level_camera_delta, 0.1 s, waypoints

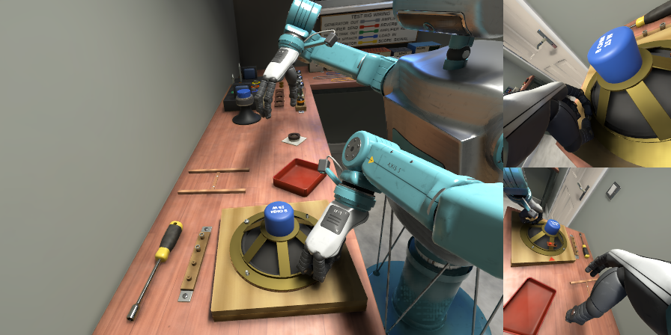R 49 247 674, 0 100 0, -77 0 -64, 81, tips 15 -1 124, 21 94 126, 4 95 126. L 87 433 322, 0 100 0, 69 0 72, 0, tips 12 -38 106, 24 -55 108, 7 -44 74. Base. Camera 1310, -5 53 85, 100 10 0

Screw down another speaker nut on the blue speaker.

R500500499500500500501t500500500i500500500m500501500 L500501499500502500500t495503500i504497499m500500500 B500500500
